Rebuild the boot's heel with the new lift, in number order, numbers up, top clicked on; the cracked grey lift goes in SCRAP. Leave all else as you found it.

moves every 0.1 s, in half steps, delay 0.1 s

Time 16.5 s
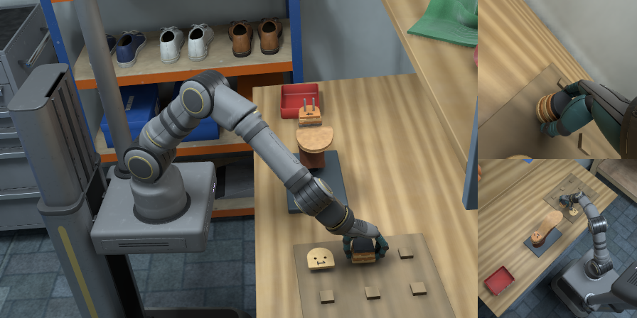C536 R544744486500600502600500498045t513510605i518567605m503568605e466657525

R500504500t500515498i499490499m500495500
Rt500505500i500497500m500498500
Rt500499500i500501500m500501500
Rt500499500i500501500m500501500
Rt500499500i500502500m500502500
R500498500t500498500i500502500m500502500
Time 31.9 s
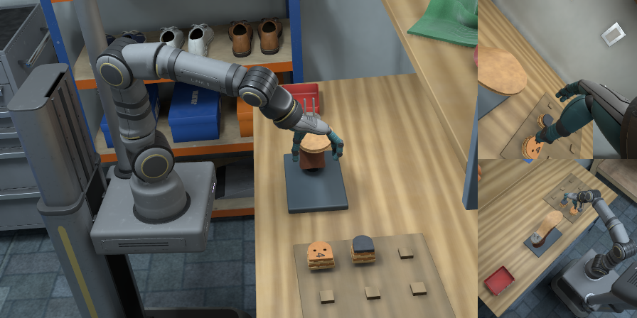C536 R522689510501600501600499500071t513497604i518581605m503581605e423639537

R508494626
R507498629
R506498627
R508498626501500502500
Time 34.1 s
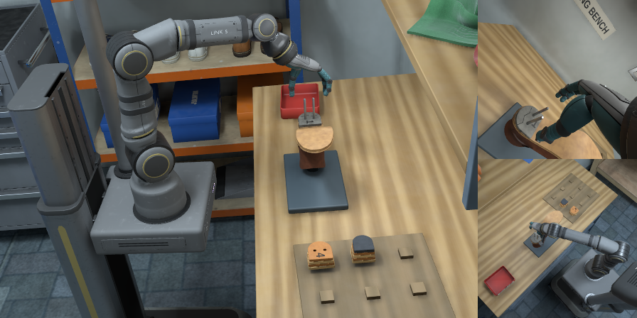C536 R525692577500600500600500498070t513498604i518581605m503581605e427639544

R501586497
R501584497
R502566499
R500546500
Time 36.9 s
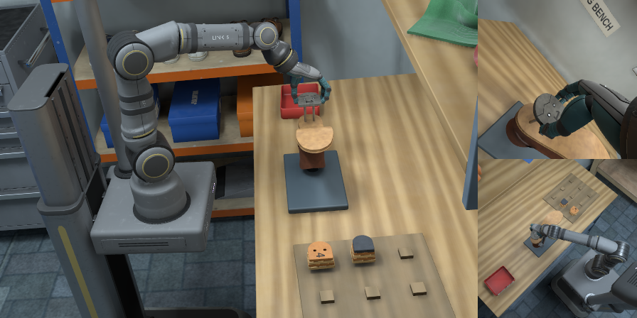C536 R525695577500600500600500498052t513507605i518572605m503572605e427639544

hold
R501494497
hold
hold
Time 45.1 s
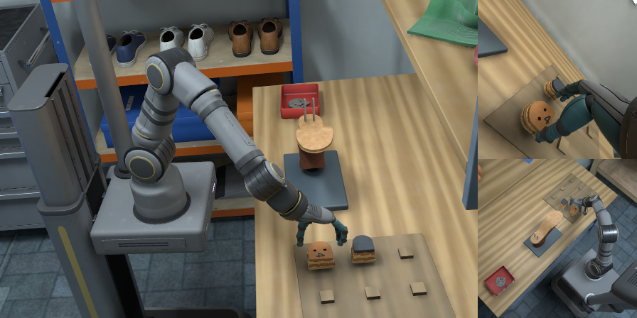C536 R520730484500600500600500502071t513497605i518581605m503582605e450645532

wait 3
R501514502t500502500i500498500m500499500
R501532502499502498500t500508501i500495501m500497500
R501554502t500500499i500499500m500499500
R500566500t500498500i500501500
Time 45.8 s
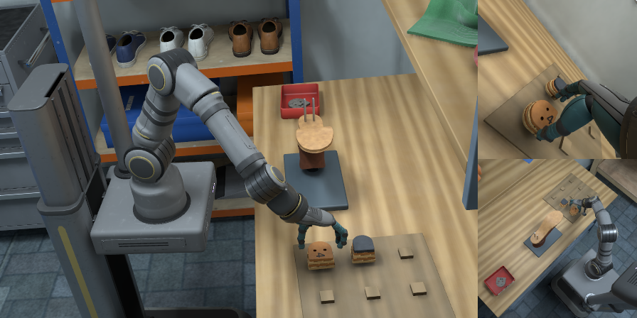C536 R520733485500600500600500501065t513501605i518578606m503580605e450645532

R500560500
R500546500t500498500
R500524500
hold
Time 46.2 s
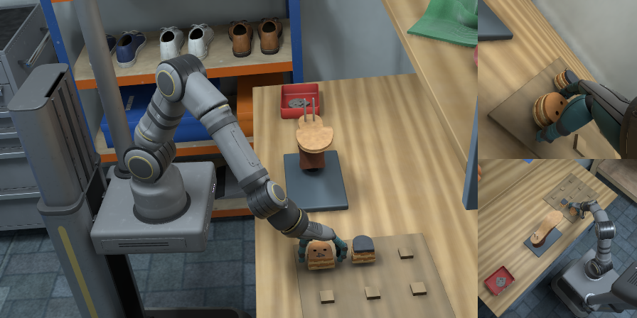C536 R520743485500600500600500501070t513498605i518580606m503580605e455648529

hold
hold
Rt500504500i500496500m500495500
hold
Rt500504500m500495500
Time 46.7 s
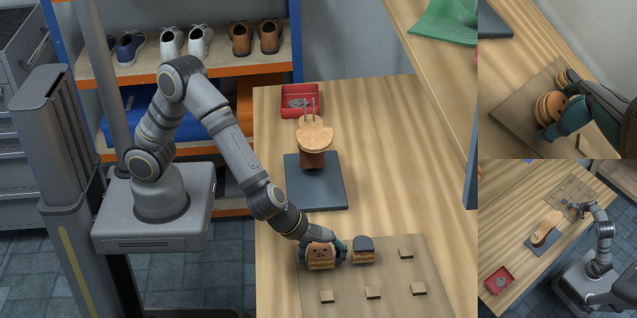C536 R520744485501600500600499501066t513500605i518578606m503578605e455648529

Rt500504500i500497500m500495500
Rt500504500i500497500m500495500
Rt500504500i500496500m500495500
Rt500504500i500497500m500495500
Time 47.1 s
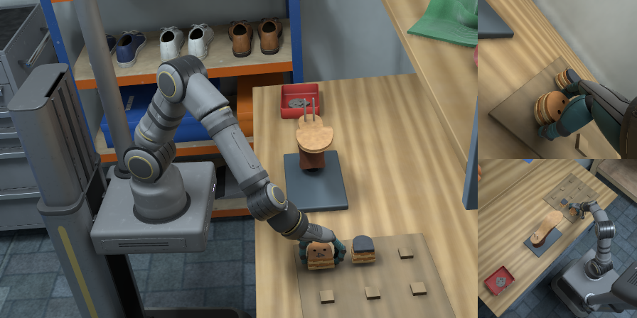C536 R520744485501600500600499501057t513504605i518574606m503573605e455648529

Rt500499500i500496500m500501500
Rm500501500
Rt500504500i500499500m500498500
Rt500514500i500495500m500495500
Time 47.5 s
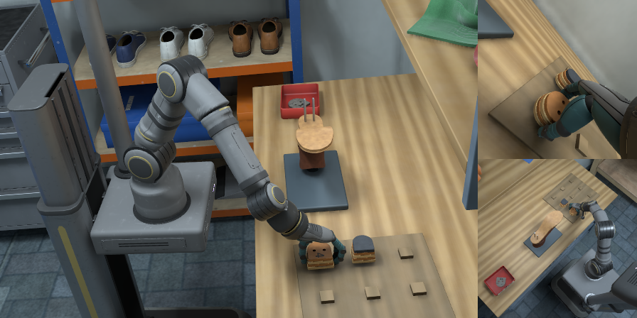C536 R520744485501600500600499501056t513503605i518572606m503572605e455648529

Rt501521498i500491499m500493499
R500492500t501521498i500489499m500493499
R500478500i500488499m500491499
R500466500i499487499
R502460499
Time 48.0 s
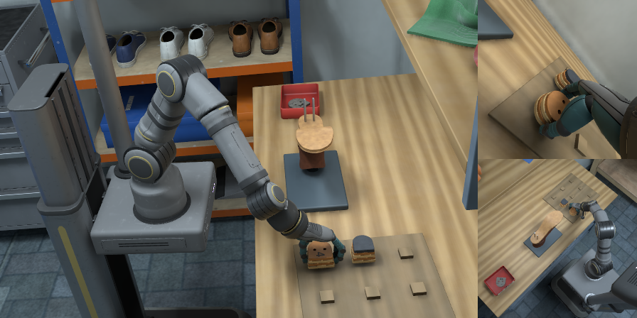C536 R520743485501600500600499501052t513507605i518572605m503572605e455648529

R502468499
hold
R500494500
R500498500
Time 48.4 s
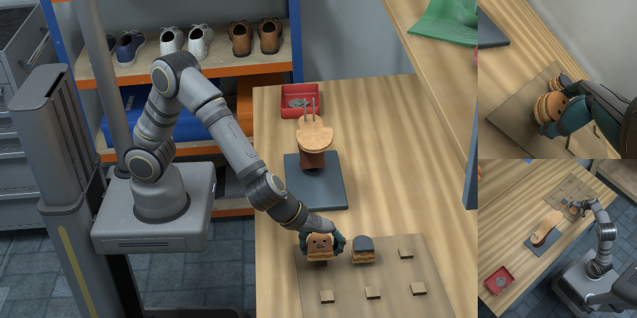C536 R520737485501600500600499501052t513506605i517571605m503571606e452646531

hold
hold
R501484506498500501500
R501466515
R501442524497500499500
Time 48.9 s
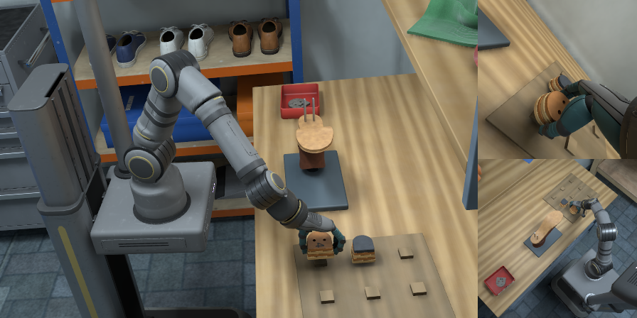C536 R520736485500600499600500501052t513506605i517571605m503571606e452646531

R502430530
R504420534
R502418535
R502418535
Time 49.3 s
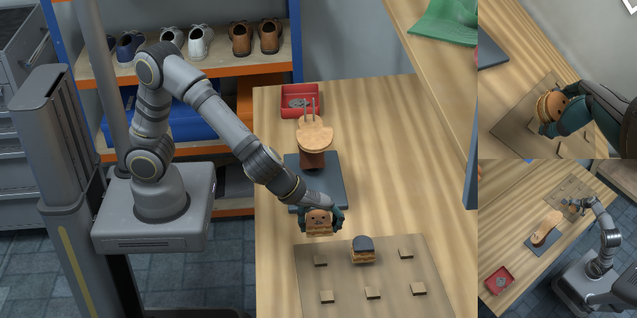C536 R520723491501600498600499501052t513506605i517571605m503571606e444642535

R504418534
R504420534
R503420532
R502420535
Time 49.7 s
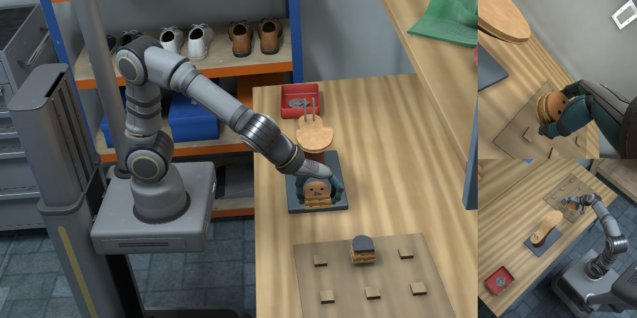C536 R521708497501600498600499501052t513506605i517571605m503571606e434640538

R502420535t499520498i500488499
R503422541
R504428547
R505438558
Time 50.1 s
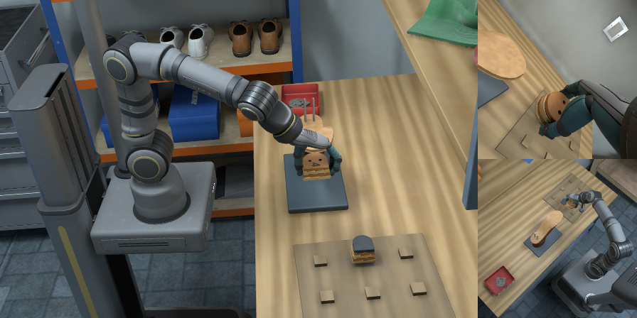C536 R521694504501600498600499501052t512506605i517571605m503571606e427639540

R505448567
R506460578
R506474582
R507488584
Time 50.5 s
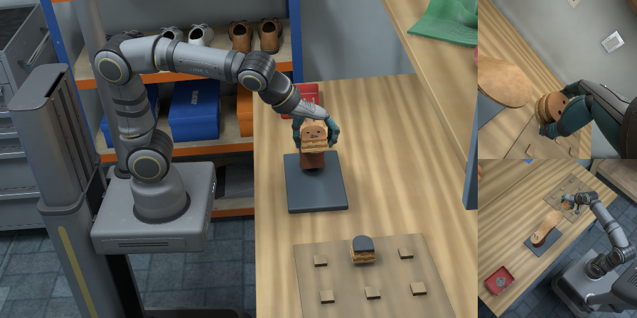C536 R522685517501600498600499501052t512506605i517571605m503571606e422639541

R505498585
R506502587501502502500t502520498m501491498
R506504587
R506504587
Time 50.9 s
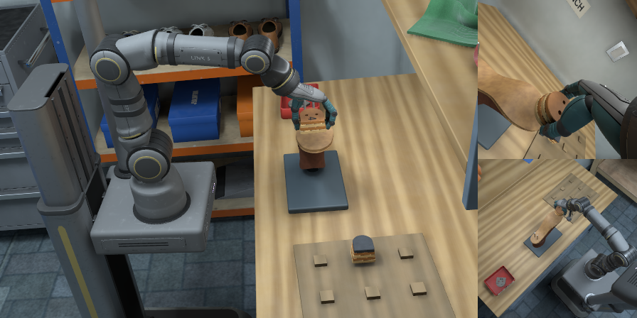C536 R523685532500600498600500500052t512506605i517571605m503571605e419639542

R506506587
R506506587
R506506587
R506506587
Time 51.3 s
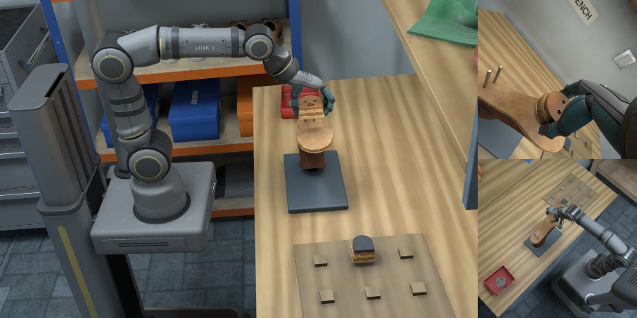C536 R524686548500600498600500500052t513506605i518571605m504571605e419639543

R506504587
R506504587
R506506587
R505508585
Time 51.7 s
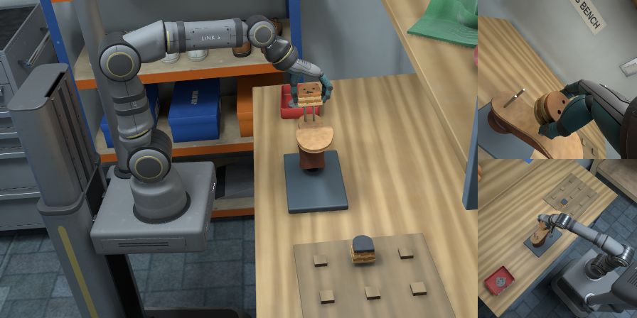C536 R524687564500600498600500500052t513506605i518571605m504571605e421639545

R504512579
R504522556
R504530529
R502524508502502499500
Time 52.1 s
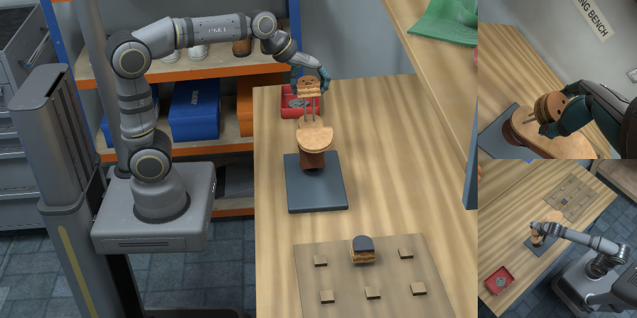C536 R525690577500600498600500500052t513506605i518571605m504571605e426639546

R500512500
hold
R501500497500500500500
hold
hold
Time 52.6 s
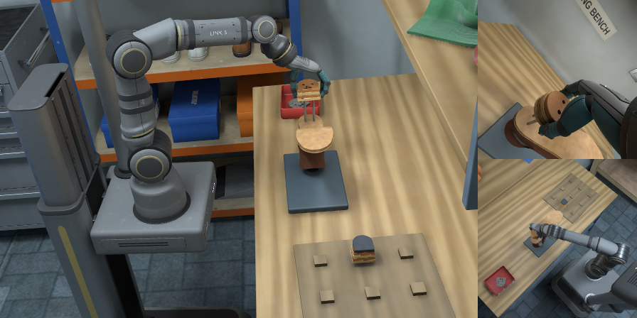C536 R525692578501600499600499499052t513506605i518571605m504571605e426639546

hold
R501502497
R503508496503502501500
R503512496
R501516497
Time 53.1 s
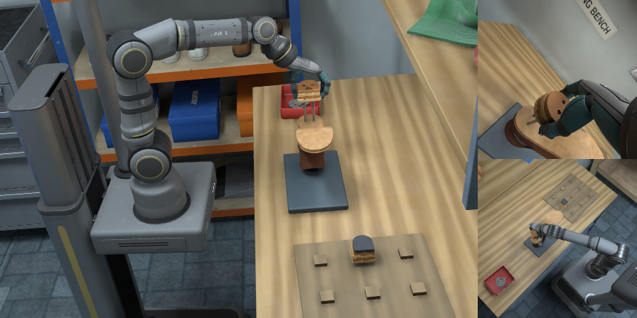C536 R525693578500600499600500498052t513506605i518571605m504571605e427639546

R501524497502500499500
R499534498
R502544499
R502550499
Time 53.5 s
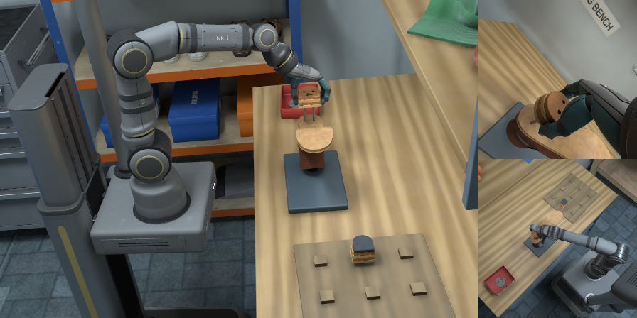C536 R525698578501600500600499498052t513506605i518571605m504571605e427639546

R502554499
R501554497
R499546498
R499534498
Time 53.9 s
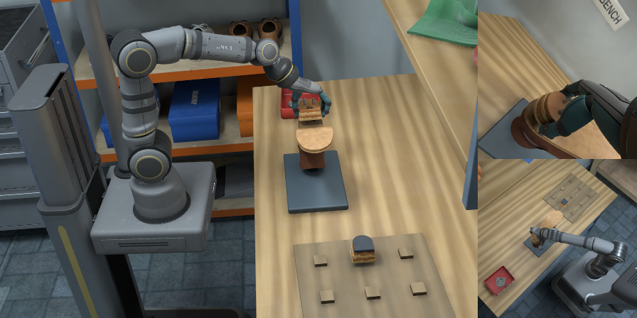C536 R525708578501600500600500498052t513506605i518571605m504571605e429639546

R500518500
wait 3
R502502499t501510500i500494500m500496500
Rt500499500i500499500m500499500
Ri500501500m500501500
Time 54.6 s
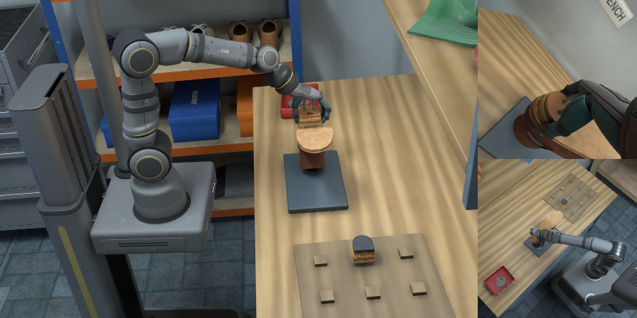C536 R525711578501600500600499498052t513506605i518571605m504571605e430639547

Rt500499500i500502500m500502500
Rt500499500i500503500m500503500
R501498497t500498500i500503500m500503500
R501484497t500495500i500506500m500507500
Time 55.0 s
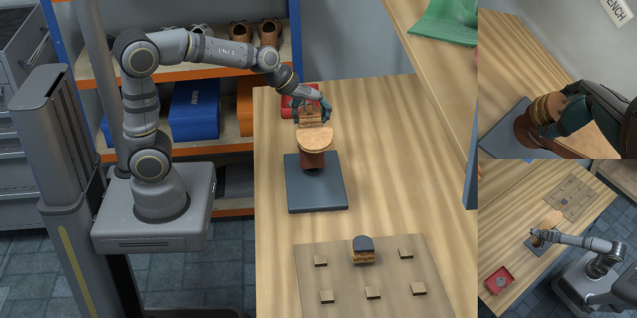C536 R525711578501600500600499498057t513503605i518573605m504573605e430639547

R501464497t500496500
R502430499
R501402497
R502382495i500501500
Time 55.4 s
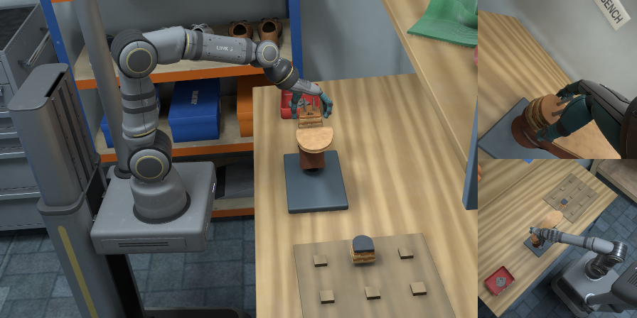C536 R525706578501600500600499498067t513499605i518579605m503579605e429639546

R503378485
R509394455
R516420420
R523454390
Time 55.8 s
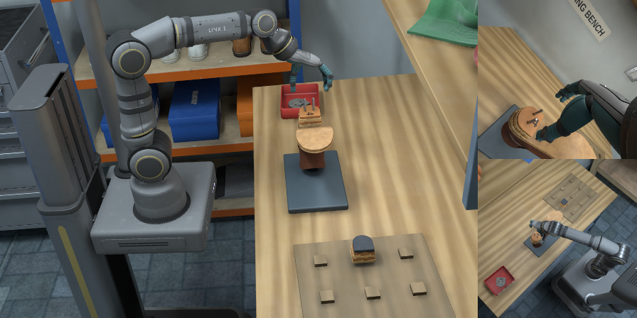C536 R526685575501600500600499498068t513499605i518580605m503580605e426639546

R526480375
R526496370
R527500367
R528500369
